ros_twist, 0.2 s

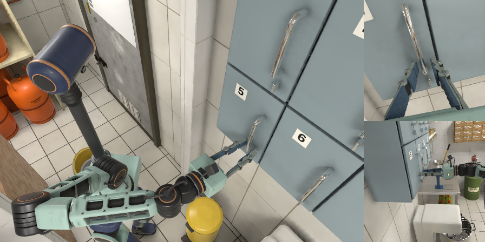R 508 -6 1479, 74 67 -5, 67 -74 0, 32. Camera 365 -442 2151, -7 61 -79, 99 11 0

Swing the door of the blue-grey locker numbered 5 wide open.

twist: {linear: {x: -0.003, y: -0.004, z: 0.119}, angular: {x: -0.06, y: 0.09, z: -0.13}}
gripper: {position: 0.032}
